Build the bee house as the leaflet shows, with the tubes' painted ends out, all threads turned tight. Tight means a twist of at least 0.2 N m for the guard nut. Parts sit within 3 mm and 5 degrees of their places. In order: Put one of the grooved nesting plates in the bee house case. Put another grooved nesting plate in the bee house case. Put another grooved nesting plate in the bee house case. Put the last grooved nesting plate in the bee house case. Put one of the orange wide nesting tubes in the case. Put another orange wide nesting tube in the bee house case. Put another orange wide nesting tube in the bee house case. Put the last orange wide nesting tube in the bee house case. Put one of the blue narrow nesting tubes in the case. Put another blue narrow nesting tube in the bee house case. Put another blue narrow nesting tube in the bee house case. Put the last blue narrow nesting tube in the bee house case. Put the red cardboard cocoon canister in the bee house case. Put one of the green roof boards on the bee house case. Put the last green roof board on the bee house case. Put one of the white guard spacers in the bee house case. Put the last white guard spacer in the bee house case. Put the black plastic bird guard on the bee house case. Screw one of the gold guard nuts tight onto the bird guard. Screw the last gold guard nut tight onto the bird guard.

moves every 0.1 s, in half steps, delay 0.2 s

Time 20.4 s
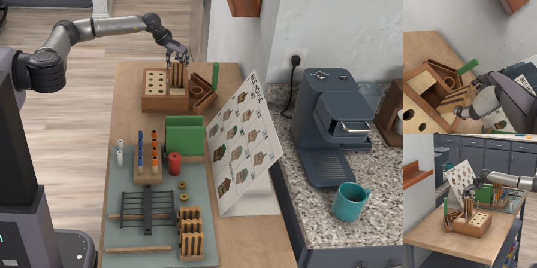C541 R491729614500600499600500506034t512508604i513571605m505538553r492536547e395692594

R498500493501506498500
R495504494
R497508497
R497510497t503519498
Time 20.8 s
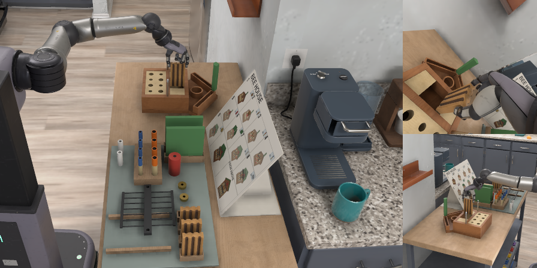C541 R491729614501600500600499504034t512508604i513571605m505538553r492536547e395692594

R499510498
R499506498
hold
hold
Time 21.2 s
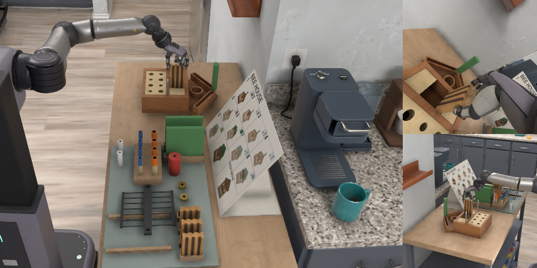C541 R491731614501600500600499503033t513509604i513571605m505538553r492536547e394693594

hold
R498516499
R498536499
R498550499e504532495
R499548498498500499500t500518497
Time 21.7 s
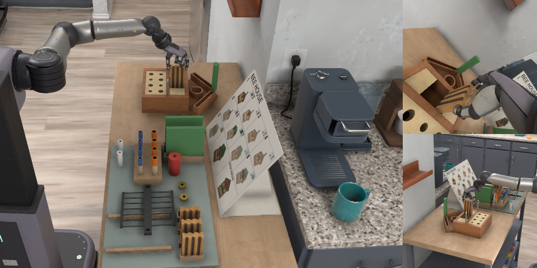C541 R491734614501600500600499503033t514509605i513571605m505538553r492536547e395694594

R499542498496498501500
R496536499494496500500t500514499i501487499
R496528499494496500500t500505500i500495500
R497522497t501499500i500501500
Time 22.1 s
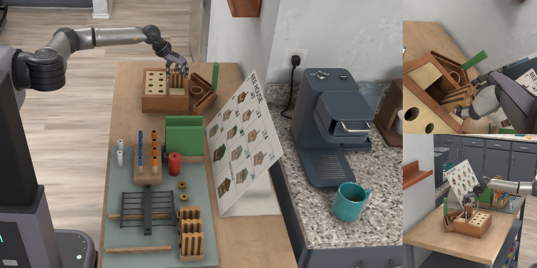C541 R491742614501600497600499504034t513508604i513571605m505538553r492536547e395699593

R499512498t501498500i500502500
Rt501497500i500503500
Rt500496500i500504500
R498498499t500493500i500506500m500499504r500499504
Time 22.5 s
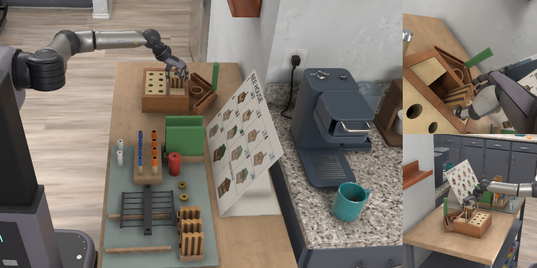C541 R491745613501600496600499505037t514506604i513574605m505538553r492536547e395700593

Rt499494500i500504500m500500505r500497505
Rt499496500m500500506r500498505
R498490499m500500505r500499504
R498472499m500500504r500500504
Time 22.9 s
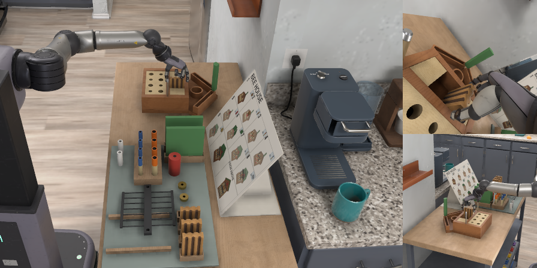C541 R491746614501600496600499505046t513500604i513579605m505537556r492534551e395700593

R498446493m500499503e501480504
R501416484
R504404459m500500501
R512412426m500500501e502452507
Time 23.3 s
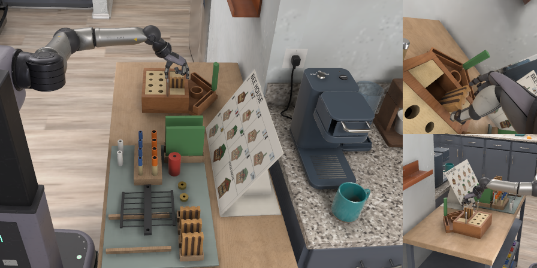C541 R491740613501600496600499505046t513499604i513579605m505537561r492534555e395698593

R516438396e507464504
R522466377502498501500e522476502
R522486369e531486501
R524498365e537490501
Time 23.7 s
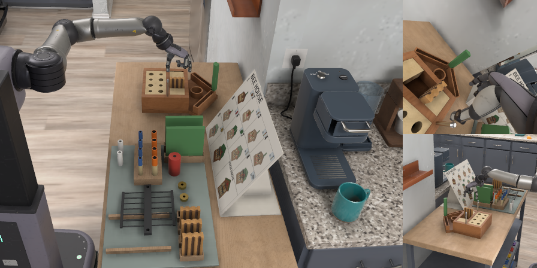C541 R493727601501600496600499505046t513499604i513579605m505536562r492534555e395691594

R524500365e546490499
R524500365e562486495
R522500365500500500500e574490491
R520500364e579492486
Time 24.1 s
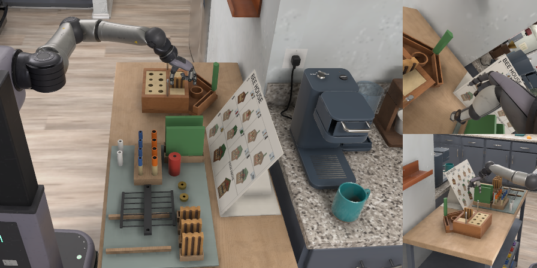C541 R498726578501600497600500506046t513499604i513579605m505536562r492534555e401688594

R518500363e587492480
R518498363500498500500e596494472
R516500363e600494465
R513498364e603492456
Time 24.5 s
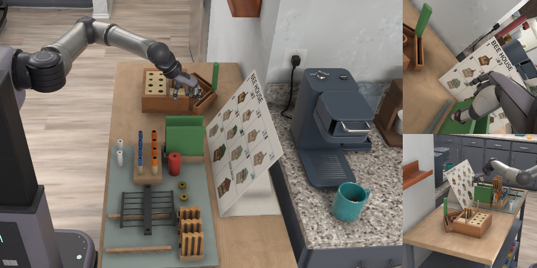C541 R502726554501600497600500506046t513499604i513579605m505536562r492534555e414686592

R511500364e603492447
R509500365502500499500e604494437
R507500364e603496426
R505498364e597496418
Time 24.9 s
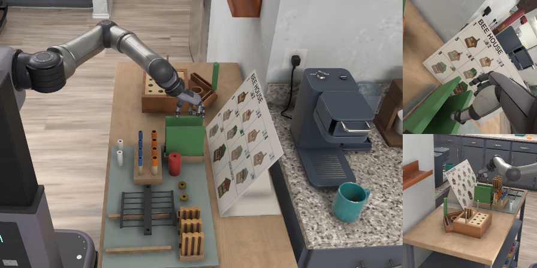C541 R505727530500600497600500507046t513499604i513579605m505536562r492534555e432685586

R503500363500500500500e592496408
R501500363500498500500e586498400
R499500364
R499498364
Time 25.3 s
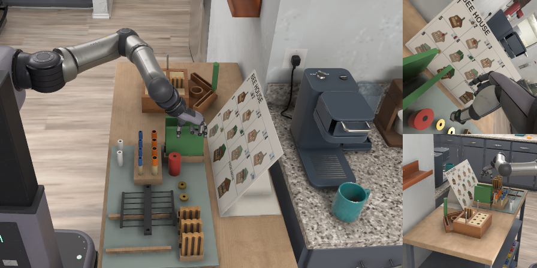C541 R506727507501600499600500507046t513499604i513579605m505536562r492534555e449684572

R499498364
R497500363502500501500
R496502365
R496504365
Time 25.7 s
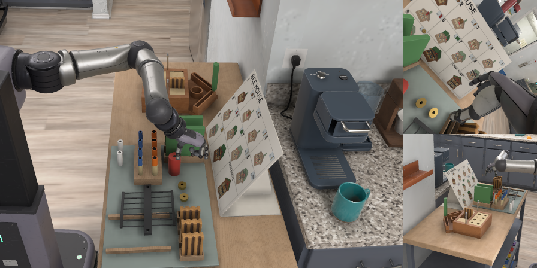C541 R506727483500600499600500508046t513499604i513579605m505536562r492534555e462684552

R497518376
R498544395
R497562426501498498500
R497562460
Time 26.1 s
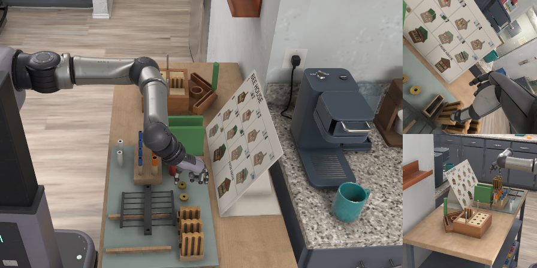C541 R506729460500600500600500508046t513499604i513579605m505536562r492534555e468684530

R498546485
R499524498
hold
hold
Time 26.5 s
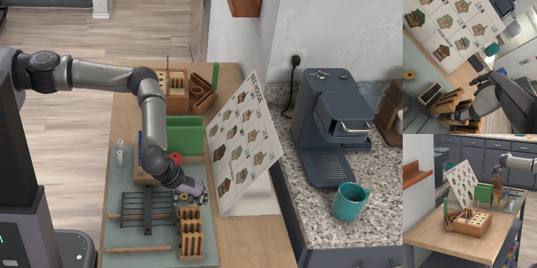C541 R506739452500600501600500509046t513499604i513579605m505536562r492534555e468685519

hold
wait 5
R498498506
hold
hold
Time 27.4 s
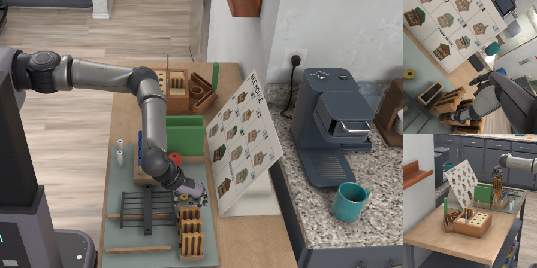C541 R506740452500600500600500509046t513499604i513579605m505536562r492534555e468686519

R497498503
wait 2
R498512501
R497528503499500502500t500504500i500496500
R498538501t500505500
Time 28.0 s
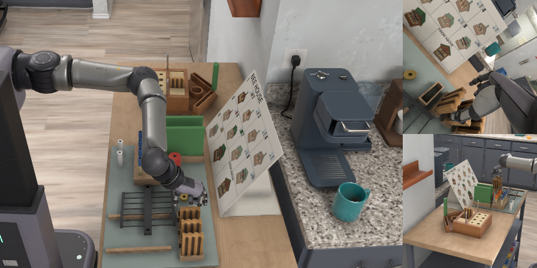C541 R506740453500600500600500509046t513499604i513579605m505536562r492534555e468685519

R499538502i500496500
R499526502t500504500i500496500
Rt500504500i500495500
R498500501498502499500t500504500
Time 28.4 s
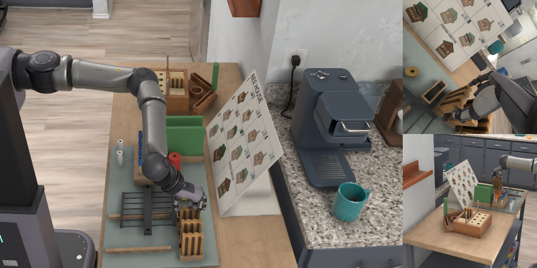C541 R506746453499600500600501509040t513503604i513575605m505536562r492534555e468686518

Rt500504500i500495500
Rt500502500i500497500
R498496501t500509500i500490500m500500498r500500498
R498484501t501516499i501484499m500500497
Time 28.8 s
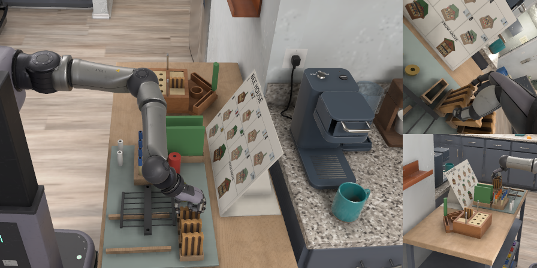C541 R506747453499600500600501509036t513506604i513572605m505536562r492534555e468686518

R497472503t501518499i501483498r500500497
R497462503t501519498i501482498m500500497
R497464503m500500497r500500498
R498474501r500500498
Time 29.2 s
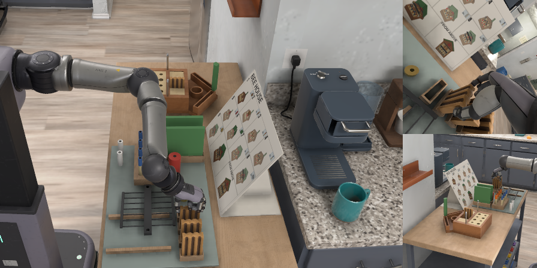C541 R506745453500600500600501508034t513507605i513570606m505537560r492534553e468686519

R498486501i502482498m500500497r500500498
hold
Rm500500497r500500498
hold
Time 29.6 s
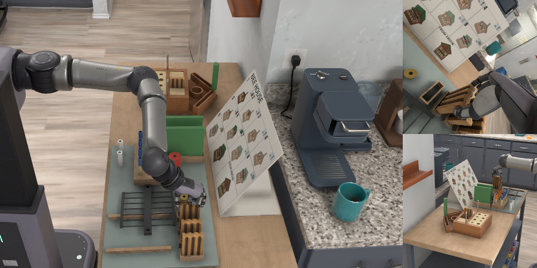C541 R506741453500600500600501508034t513507605i512570606m505537557r492534551e468686519

R499494504
R499478502m500501499r500501498
R499456502
R498422501
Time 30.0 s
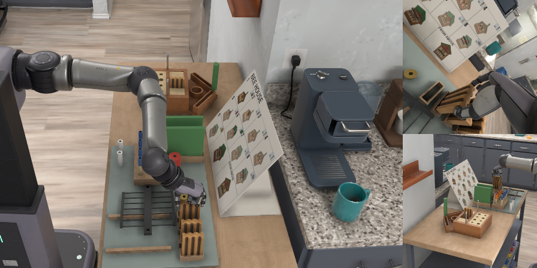C541 R506740453500600500600501509034t513507605i513570606m505537554r492534549e468686519

R497394503
R496372507m500500499r500501499
R497366516
R498376543
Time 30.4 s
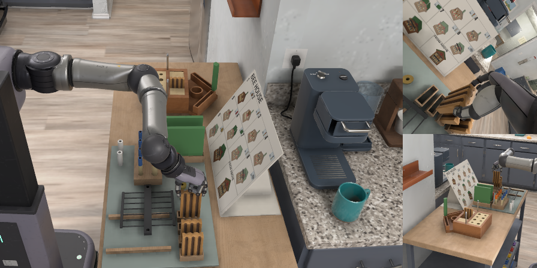C541 R506727453500600499600500508034t513507605i513570606m505538553r492535547e468685520

R499396575
R497432608
R497464629
R496488639
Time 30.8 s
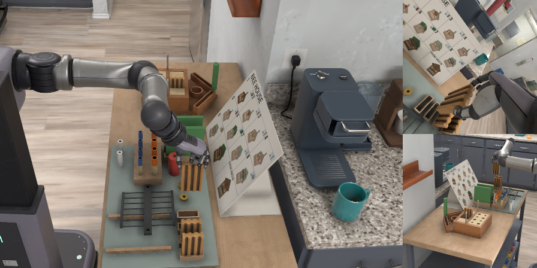C541 R506707461500600499600500508034t513507605i513570606m505537552r492536546e468684524

R498498641
R498502641
R498502641
R496504641
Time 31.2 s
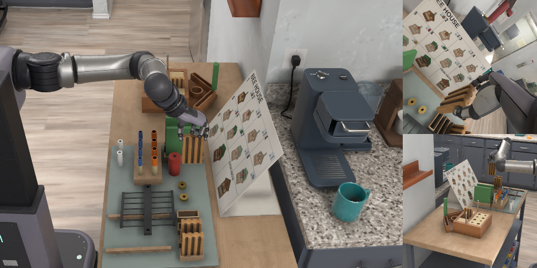C541 R506704484500600499600500508034t513507605i513570606m505537552r492536546e465687543

R494504640e431508613
R494504640e421498610
R491502641e416502598
R489500641e414516585
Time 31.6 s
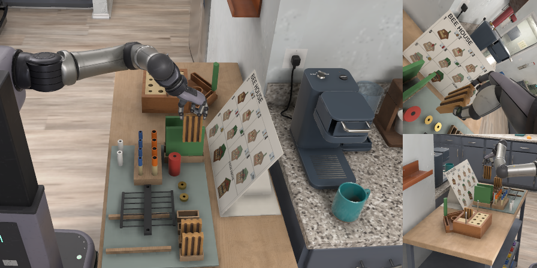C541 R505705512500600499600500508034t513507605i513570606m505537552r492536546e452690568

R487502640e412528572
R488504638502502501500e410528563
R486504638e414526551
R484502639e411524546
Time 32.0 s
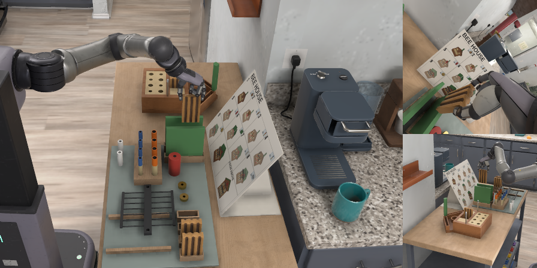C541 R504706533500600499600500508034t513507605i513570606m505537552r492536546e441693579

R482502639e416522537
R480502638e418524530
R478504637e424520523
R476504637e432516517
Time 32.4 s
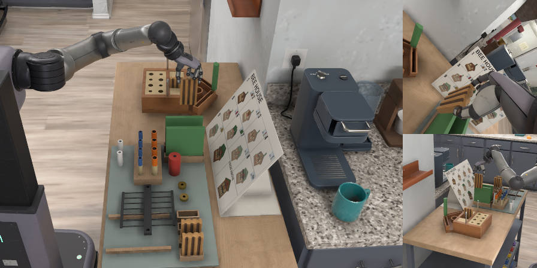C541 R501707561499600500600501507034t513507605i513570606m505537552r492536546e422698589

R474504636e437510515
R474502636e445508511
R474502636e456502508
R474502636e463500506
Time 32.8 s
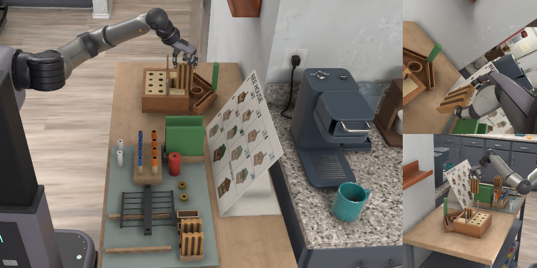C541 R498708582499600500600501507034t513507605i513570606m505537552r492536546e413700591

R475506634e472498504
R474520630e479502502
R475540618e485510500
R483572587e485530494
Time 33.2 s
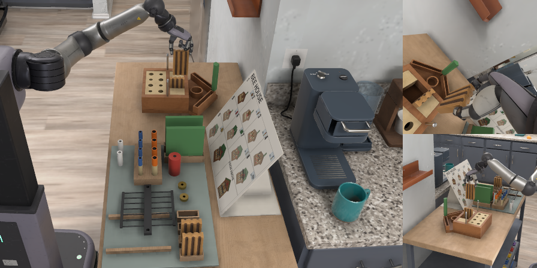C541 R494709605499600500600501507034t513507605i513570606m505537552r492536546e406700592

R489592551e486542490
R494588521e487544488
R496568505
R498538499
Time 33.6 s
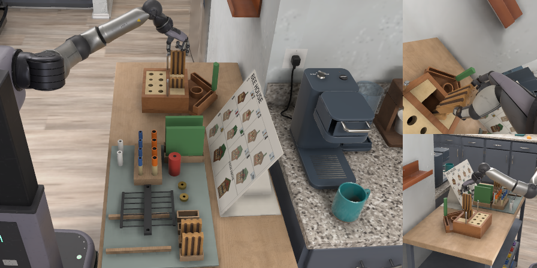C541 R491721620499600500600501507034t513507605i513570606m505537552r492536546e404704592

R499516498
hold
hold
Rt500518498
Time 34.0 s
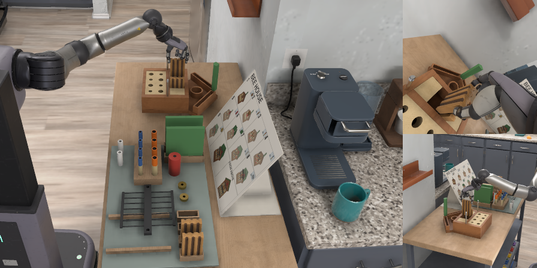C541 R491729621499600500600501508034t513507605i513570606m505537552r492536546e402708590

R497496497498502499500
hold
hold
R498498499
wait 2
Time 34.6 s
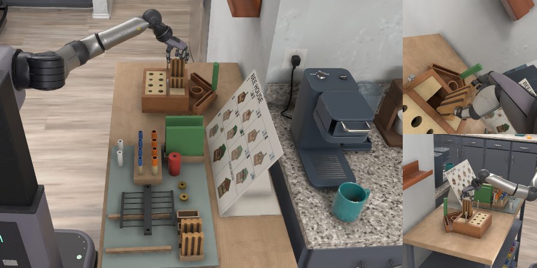C541 R491729620499600499600501507034t512507605i513570606m505537552r492536546e402708590

hold
hold
R497496495
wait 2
R499498498
R499498498
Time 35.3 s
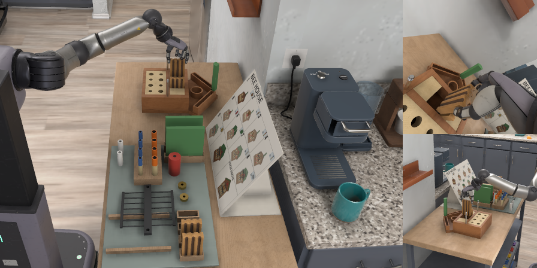C541 R491728620499600499600501507034t512507605i513570606m505537552r492536546e402708590

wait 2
R497500497
R497504497502502499500
R497508495502504499500
R499510496
R499510498
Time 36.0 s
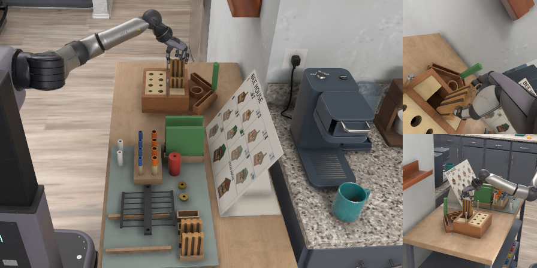C541 R491729620500600500600500506034t512507605i513570606m505537552r492536546e402709590

R499512498
R498508499
R499504498
hold
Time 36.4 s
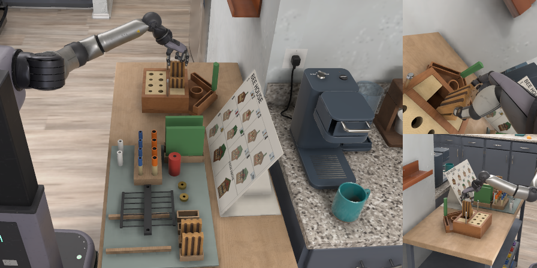C541 R491731620500600500600500505034t512507605i513570606m505537552r492536546e401710590

hold
hold
R498516499e502514494
R498534499e498522491
R499548498e499528489
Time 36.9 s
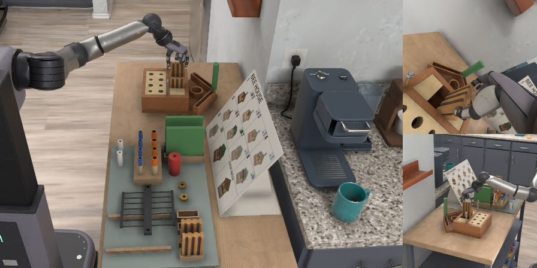C541 R491732620500600500600500505034t512507605i513570606m505537552r492536546e401710590

R497548495498500499500e497526489
R498542493496500501500
R497534491492500500500t501513499i501486499
R498526493t500505500i500495500
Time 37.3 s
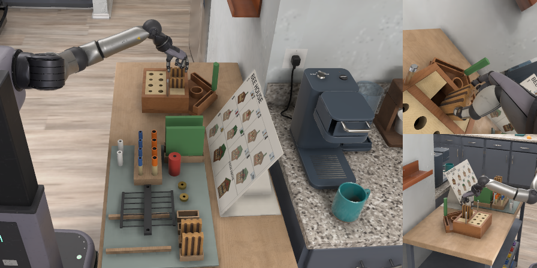C541 R491739619500600500600500505034t512507605i513570606m505537552r492536546e401714588

R497520495494502500500t500499500i500501500
R499512498t500498500i500502500
Rt500497500i500503500
Rt500496500i500504500
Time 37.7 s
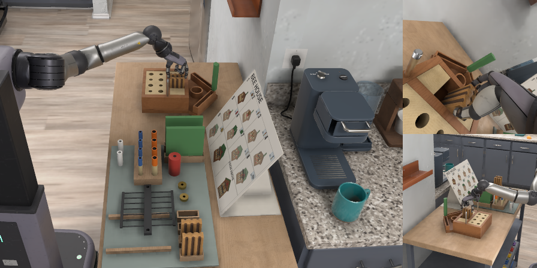C541 R491745618500600496600500505036t512506605i512571606m505537552r492536546e401716587

Rt500494500i500506500m500499504r500499504
Rm500500505
R498494499t501497500m500501506r500499504
R498478499m500500505r500499505
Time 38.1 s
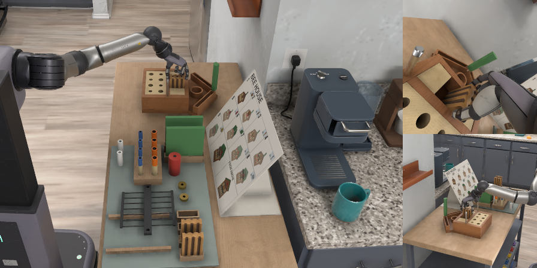C541 R491746618499600495600501504042t512502605i512576606m505537553r492536547e401716587

R497456497m500500504
R500426485m500499504r500499504e503474511
R502404471502498501500e506466514
R508406438e507474511
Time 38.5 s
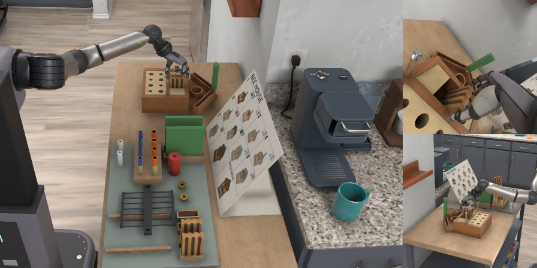C541 R491743618500600495600501504046t513499605i512579606m505537560r492534553e401715588

R513426406e507484506
R517458380e509502498
R519480368e514510494
R520496362500498500500e521516492
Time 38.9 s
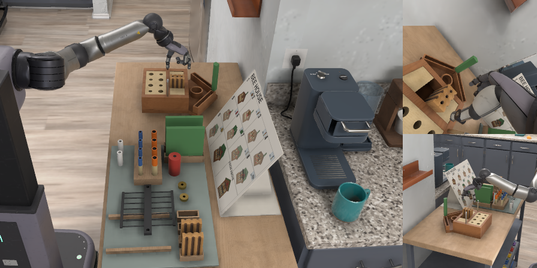C541 R493728610499600496600501505046t513499605i512579606m505537562r492534555e402710589

R521500360e532514491
R521500360e541512489
R520500362500500500500e550508488
R520498362e559506484
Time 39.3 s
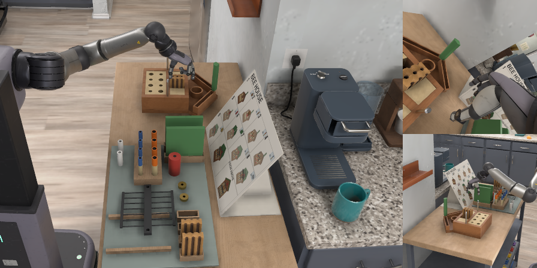C541 R496726587500600497600501506046t513499605i512579606m505537562r492534555e406712588

R518500361e568504481
R518498361502500499500e576502477
R516500361e582498470
R514500362e586494463
